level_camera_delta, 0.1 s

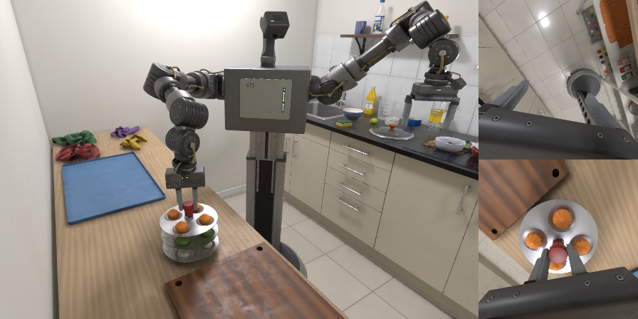R -156 477 756, 0 100 0, -99 0 -12, 33. L 585 253 878, 0 100 0, -99 0 17, 110. Base. Camera 643, 0 39 92, 100 0 0

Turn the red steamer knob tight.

R499500498500558500495 L499500499 B500500500
